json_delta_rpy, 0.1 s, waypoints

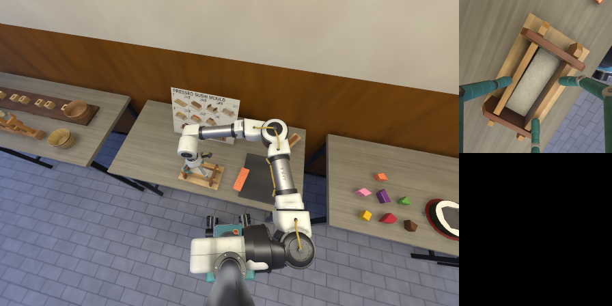R 420 152 84, 0 -1 -100, -95 33 -1, 88, tips 0 -51 199, 43 25 199, -44 25 199. Base. Camera 81 -6 1018, 43 -2 -90, -5 -100 0

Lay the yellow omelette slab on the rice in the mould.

{"arm": {"position": {"x": 17.6, "y": -50.8, "z": 9.9}, "rotation": {"roll": 0.5, "pitch": 0.4, "yaw": -0.5}, "grip": 0.51, "thumb": {"thumb_x": 0.0, "thumb_y": -0.2, "thumb_z": 0.0}, "index": {"index_x": 0.4, "index_y": 0.1, "index_z": 0.0}, "middle": {"middle_x": -0.6, "middle_y": -0.2, "middle_z": 0.0}}, "base": {"forward": -0.1, "left": -0.4, "turn_left": 0.0}}
